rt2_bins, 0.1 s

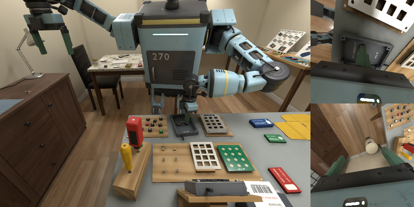R 408 -414 401, 0 0 -100, 0 100 0, 110. L 292 113 33, 0 0 -100, 96 29 0, 0. Base. Camera 901 62 510, -83 -16 -53, -17 98 -3

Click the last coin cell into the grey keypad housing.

0 128 128 128 128 128 128 0 140 120 133 136 122 96 181 128 128 128
